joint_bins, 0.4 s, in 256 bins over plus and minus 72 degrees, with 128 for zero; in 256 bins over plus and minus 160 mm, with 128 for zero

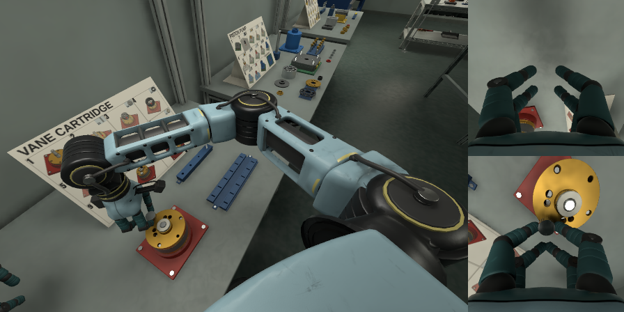R joints 83 11 -88 94 -94 92 104, 401 38 118, -4 -1 -100, -94 35 3, 19, tips 18 -16 131, 19 19 131, -19 5 130, -19 -6 130. L joints 90 79 -93 123 -92 87 55, 392 310 125, 0 0 -100, 98 20 0, 27, tips 19 22 131, 19 -22 131, -19 -22 131, -19 22 131. Torso joints 678. Base. Camera 117 -43 574, 53 -38 -76, -58 -81 0

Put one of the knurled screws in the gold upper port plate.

128 129 128 129 127 128 137 9 128 128 128 128 128 128 128 128 128 128 128 128 128 128 128 128 128 128 128 62 128 128 128 128 128 128 128 128 128 128 128 128 128 128 128 128
